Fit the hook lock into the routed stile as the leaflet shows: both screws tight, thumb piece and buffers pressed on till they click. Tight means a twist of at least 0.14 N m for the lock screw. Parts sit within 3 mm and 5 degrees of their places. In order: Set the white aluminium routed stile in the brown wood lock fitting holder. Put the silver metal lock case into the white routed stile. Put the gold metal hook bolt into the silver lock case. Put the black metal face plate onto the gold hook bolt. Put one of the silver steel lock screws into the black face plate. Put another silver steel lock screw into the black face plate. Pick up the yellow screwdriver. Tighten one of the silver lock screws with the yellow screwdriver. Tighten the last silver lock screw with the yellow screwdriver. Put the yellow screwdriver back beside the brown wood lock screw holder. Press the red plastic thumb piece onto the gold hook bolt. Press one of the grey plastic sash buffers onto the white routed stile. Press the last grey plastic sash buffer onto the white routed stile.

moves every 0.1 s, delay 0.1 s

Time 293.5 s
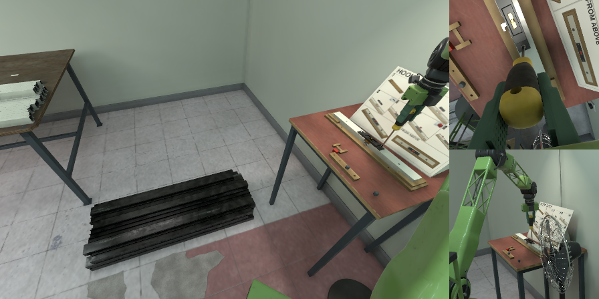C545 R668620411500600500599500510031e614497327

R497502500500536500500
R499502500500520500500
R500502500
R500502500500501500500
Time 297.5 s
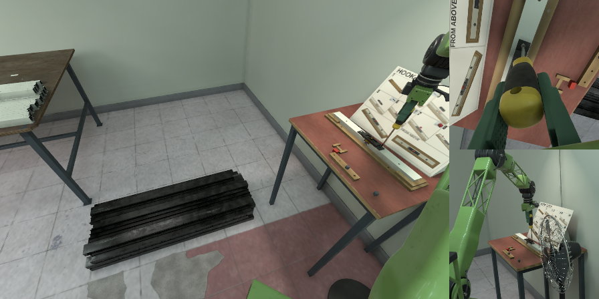C545 R666619414500600500453500412031e613498328

R499502498500463500500
R499503499500483500500
R500504500500506500500
R501504502500524500500
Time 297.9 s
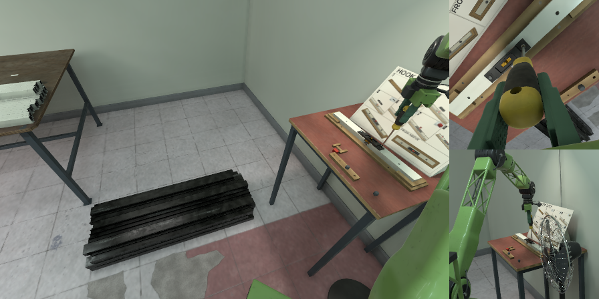C545 R665620413500600500477500403031e613498328

R501503503500536500500
R501503503500541500500
R502503502500542500500
R503503502501542501500
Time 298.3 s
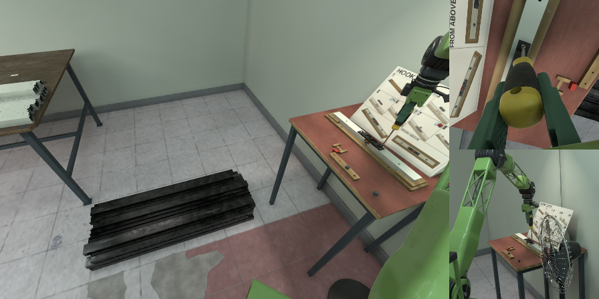C545 R666620414500600500429500430031e613499329

R503503502500542501500
R502503502500542500500
R502503501500542500500
R503503500501542500500
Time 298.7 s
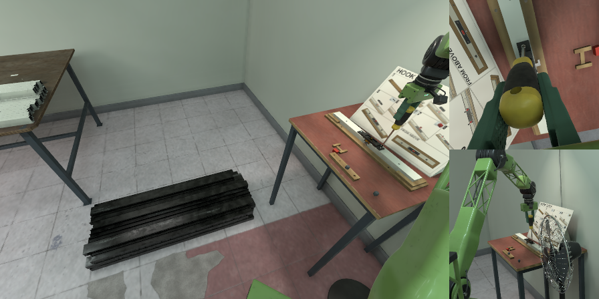C545 R667620415500600500401500484031e614499330

R503503500501542501500
R503503500500542500500
R503503499500542500500
R503503499501542500500
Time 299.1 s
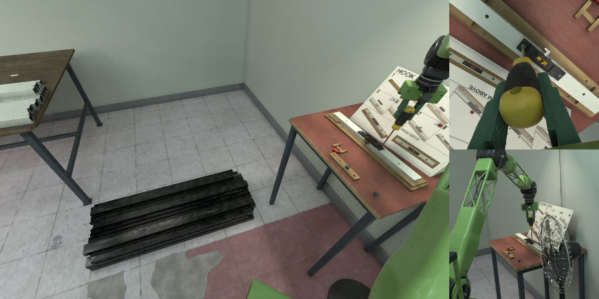C545 R668620415500600500411500545031e615500330

R503503498501542500500
R502503499500542500500
R502503498500542500500
R501503498501542500500
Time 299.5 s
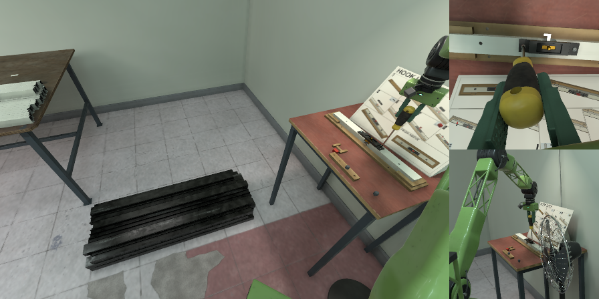C545 R669620414500600499446500584031e615500330

R501503497501542500500
R501503498500542500500
R500503498500543500500
R499503497500543500500
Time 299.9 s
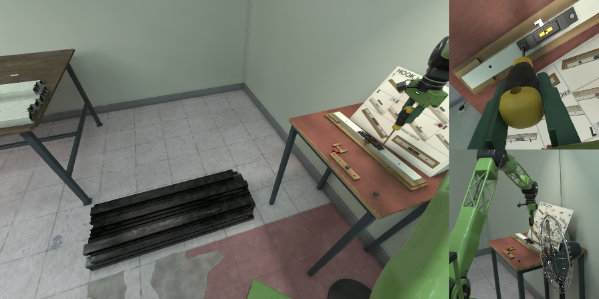C545 R670620413499600500506500600031e615499329

R499503497500542499500
R499503498500542500500
R498503498500542500500
R498503498500542500500
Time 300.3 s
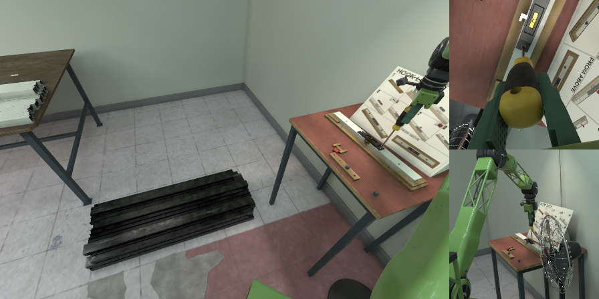C545 R669620412500600500563500578031e615498328

R498503499500542500500
R498503499500542500500
R497503499500542500500
R497503500500541499500
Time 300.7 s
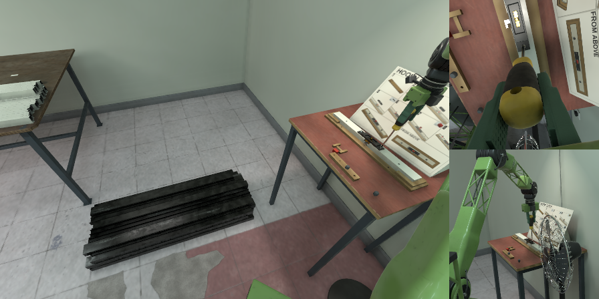C545 R668620411500600500598500519031e614498327

R497503501500541500500
R497503501500537500500
R499503500500522500500
R500503500500508500500
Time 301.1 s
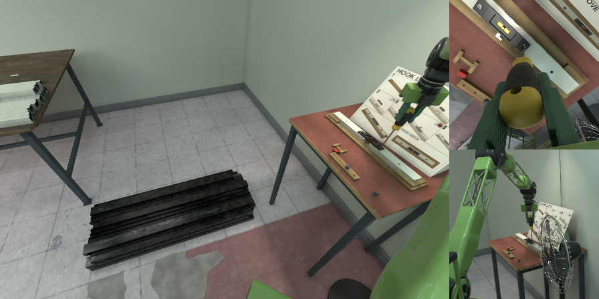C545 R667620411500600500596500471031e614497327

hold
R500503500
R500502500500499500500
R500501500500496500500
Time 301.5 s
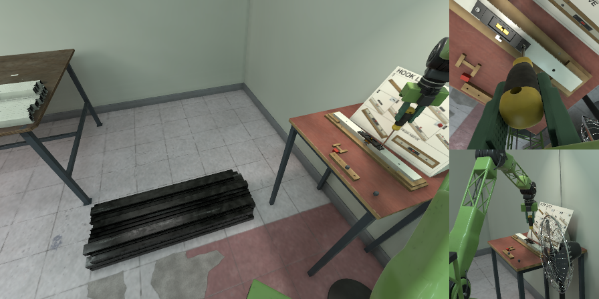C545 R667620411500600500596500471031e614497327

R501500500500493500500
R501497499500493500500
R501495499500492500500
R501496500500480500500
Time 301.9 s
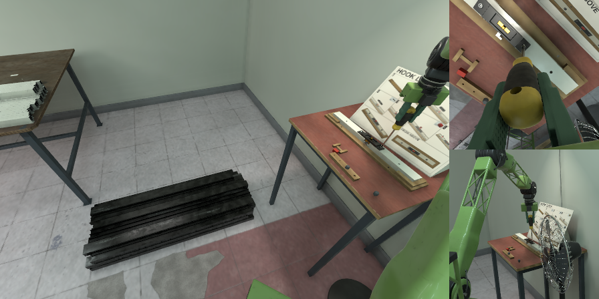C545 R667619411500600500598500481031e614497327

R502499501500466500500
R503500500500461500500
R503499500500461500500
R503500501501460500500
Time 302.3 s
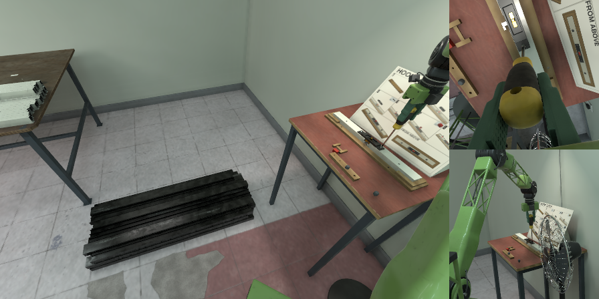C545 R668619411500600500596500528031e614497327

R502501502500460500500
R502500502500460500500
R502499503500459500500
R502499502500459500500
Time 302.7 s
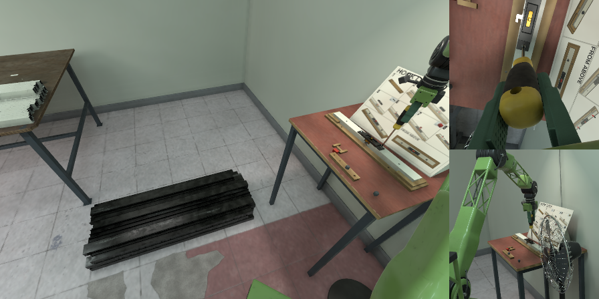C545 R669619412500600500563500578031e615498327

R501500503500459500500
R501501503500459500500
R500500503500459500500
R500500503500458500500
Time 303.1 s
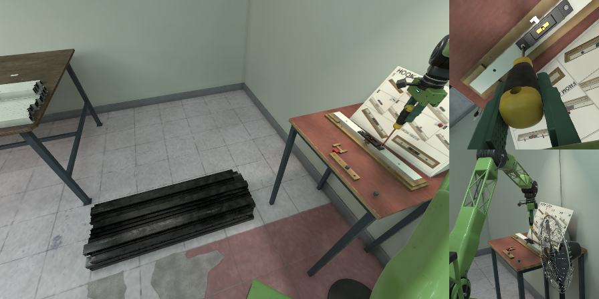C545 R670619413500600500506500600031e615499328

R499500503500458500500
R499500502500459500500
R499499502500459500500
R499500502500459500500
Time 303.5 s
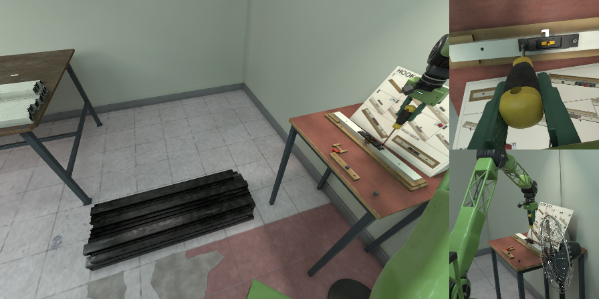C545 R669618414500600500440500580031e615499329

R498501502500459500500
R497500502500459500500
R497499502500459500500
R497500501500459500500
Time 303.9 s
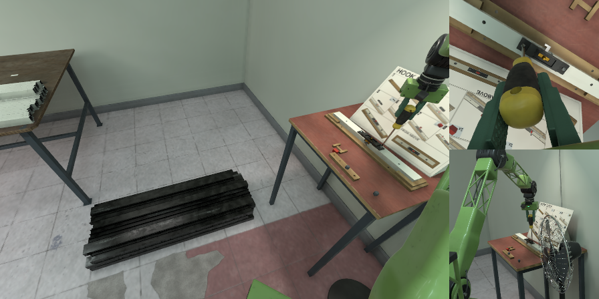C545 R668619415500600500405500530031e614499329

R497500500500459500500
R497499500500459500500
R497500499500459500500
R497500499500459500500
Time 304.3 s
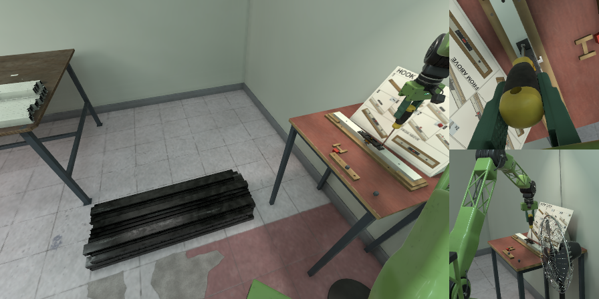C545 R667619415500600500405500469031e614499329

R498500499500458500500
R498500498500458500500
R498500498500459500500
R498500498500459500500
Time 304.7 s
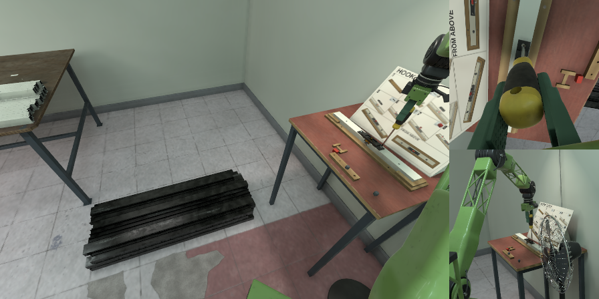C545 R666619414500600500435500424031e613498329

R499501497500459500500
R499502497500464500500
R499503499500485500500
R500504501500509500500
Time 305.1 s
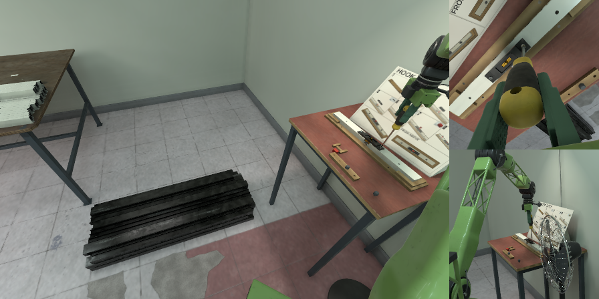C545 R665620413500600500483500401031e613498328

R501503502500527500500
R501503502500537500500
R501503503500541500500
R502503502500542500500
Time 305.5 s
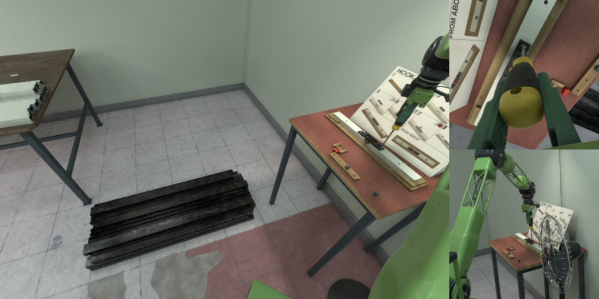C545 R666620414500600500439500421031e613498329

R502503502500542501500
R503503502500542500500
R503503502500542500500
R503503501500542500500
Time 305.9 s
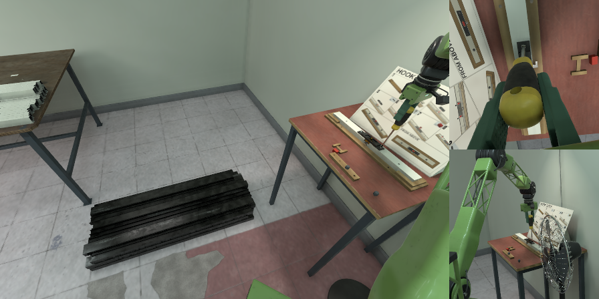C545 R667620415500600500407500464031e614499330

R503503500501542500500
R503503500500542500500
R503503500500542500500
R503503499501542500500
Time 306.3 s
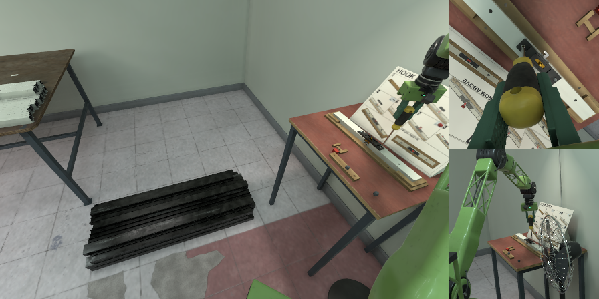C545 R668620415500600499403500525031e615500330

R503503498501542500500
R503503498500542500500
R502503498500542500500
R501503498500542500500
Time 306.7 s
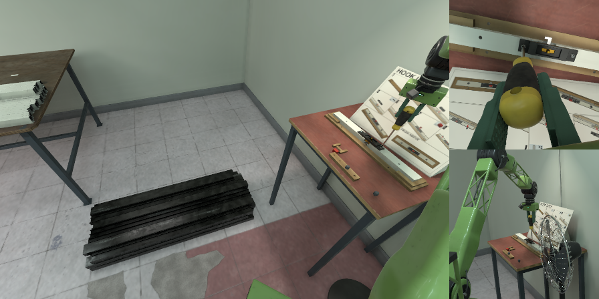C545 R669620414500600500442500581031e615500329

R501503498500542500500
R501503498500542500500
R501503497501542500500
R500503497501542500500
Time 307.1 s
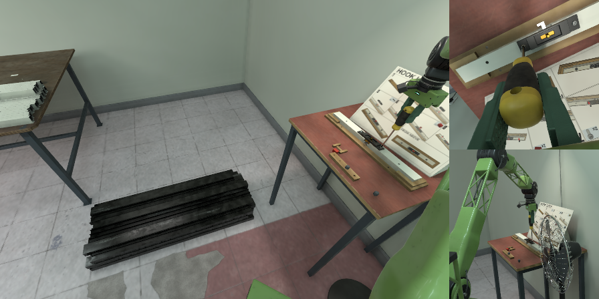C545 R670620413500600500492500600031e615499329

R499503497500542500500
R499503498500542500500
R499503498500542500500
R498503498500542500500
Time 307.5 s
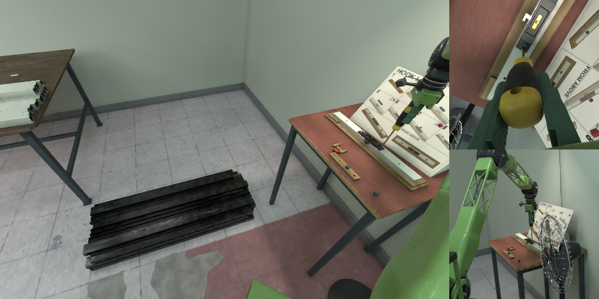C545 R669620412500600500558500581031e615498328

R498503499500542500500
R498503499500542500500
R497503499500542500500
R497503499500541499500
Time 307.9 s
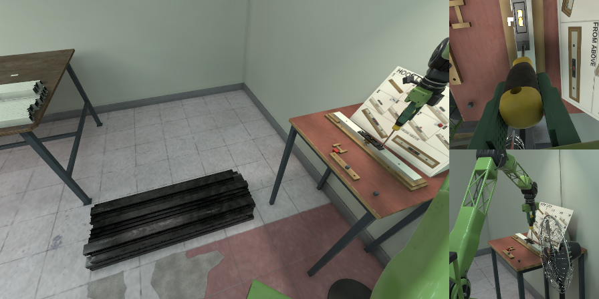C545 R668620411499600500595500532031e615498327

R497503500500541499500
R497503500500541500500
R498503500500536500500
R499503500500521500500
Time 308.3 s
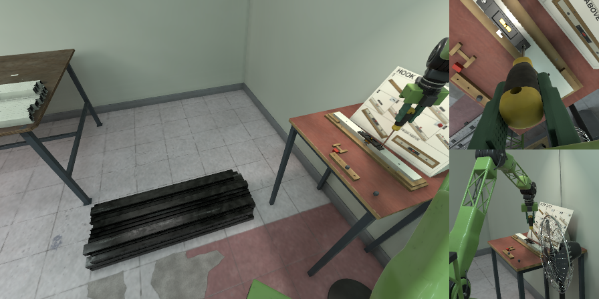C545 R667620411500600500598500481031e614497327

hold
hold
R501501500500496500500
R501500500500492500500
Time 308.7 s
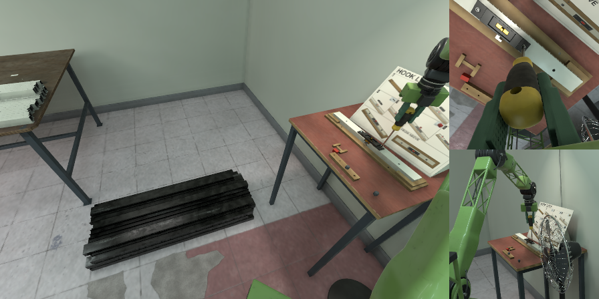C545 R667620411500600500596500472031e614497327

R501497500500493500500
R500495500500493500500
R501496500500481500500
R502499500500467500500
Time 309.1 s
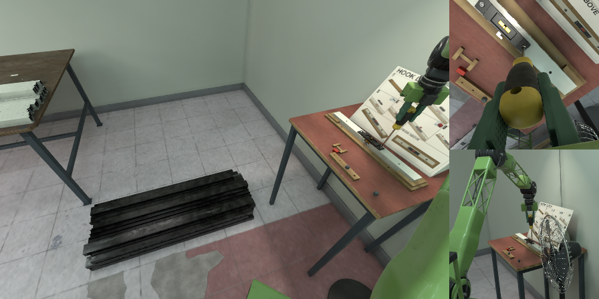C545 R667619411500600500599500490031e614497327

R503500500500461500500
R503500500500461500500
R503500501500461500500
R503500502500460500500
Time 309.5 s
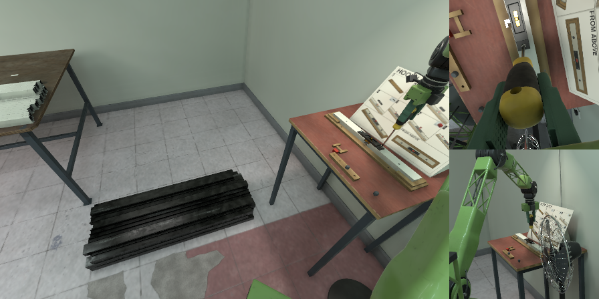C545 R668619411500600500588500547031e614498327

R502499502500459500500
R502499502501459500500
R502500503501459500500
R501500503500459500500
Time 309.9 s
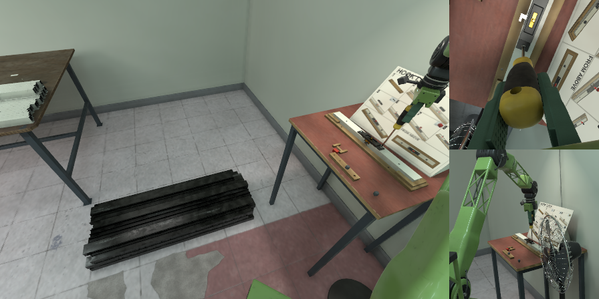C545 R669619412500600500552500586031e615498327

R500500503500459500500
R500500503500459500500
R500500503500459500500
R500501503500459500500
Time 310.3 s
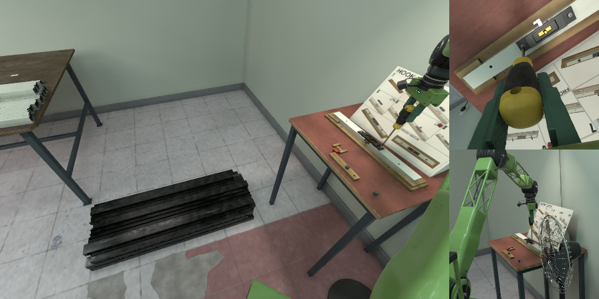C545 R669619413500600500484500599031e615499328

R499500502500459500500
R499500502500458500500
R498500503500458500500
R498500502500459500500
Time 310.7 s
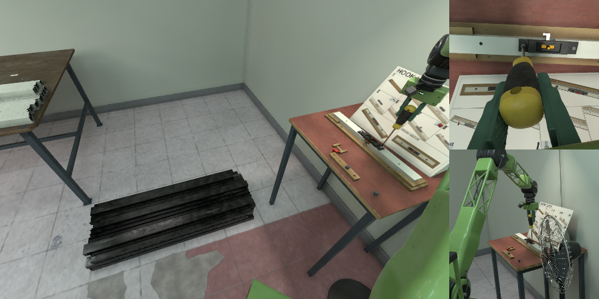C545 R669619414500600500429500571031e615499329

R498500502500459500500
R498499501500459500500
R497499501500459500500
R497499500500459500500
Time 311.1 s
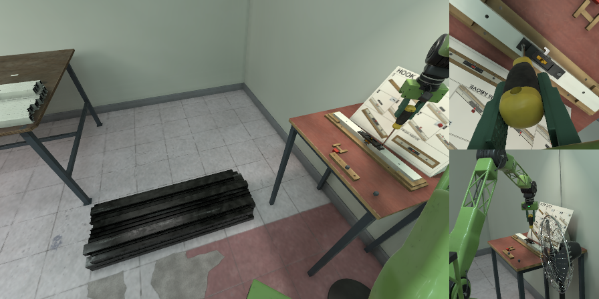C545 R668619415500600500401500516031e614499329

R497500500500459500500
R497500500500459500500
R497500499500459500500
R497500498500459500500
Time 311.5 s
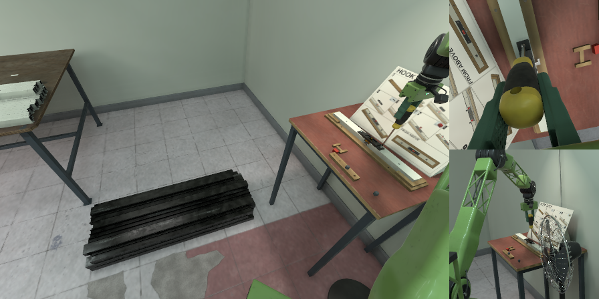C545 R667619415500600500410500456031e614499329

R498500498500459500500
R498500498500459500500
R498501498500458500500
R498501498500458500500
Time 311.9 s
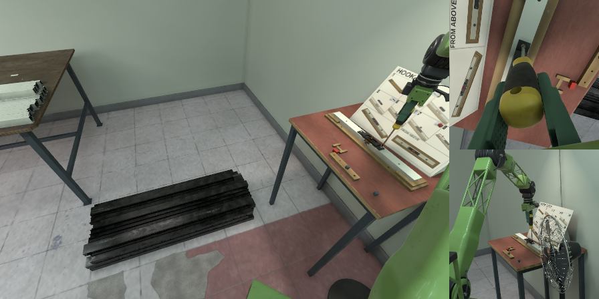C545 R666619414500600500453500412031e613498329

R499502498500463500500
R500503499500483500500
R500504500500506500500
R501503501500525500500
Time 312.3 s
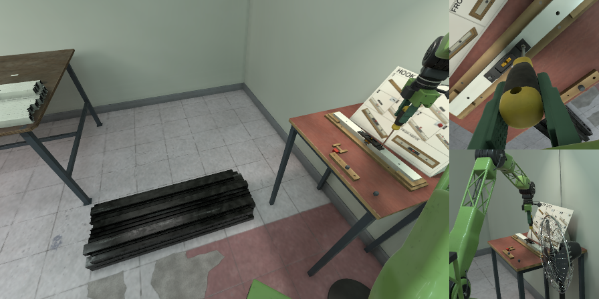C545 R665620413500600500478500402031e613498329

R501503502500536500500
R501503503500541500500
R502503502500542500500
R502503502500542500500
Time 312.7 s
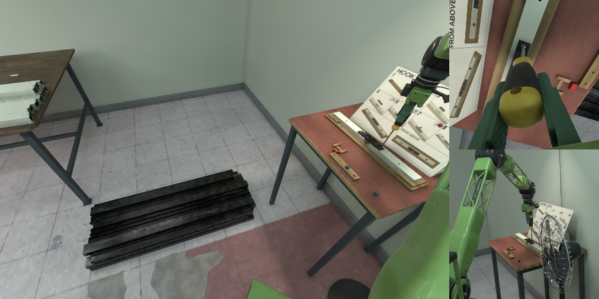C545 R666620414500600500434500425031e613499329

R503503502500542501500
R503503501500542500500
R503503501500542500500
R503503500500542500500
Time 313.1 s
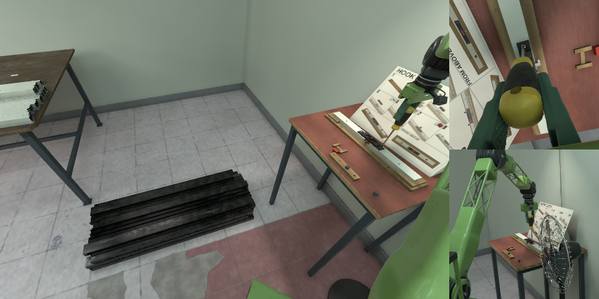C545 R667620415500600500401500485031e614499330

R503503500500542500500
R503503499501542500500
R503503499500542500500
R503503499500542500500
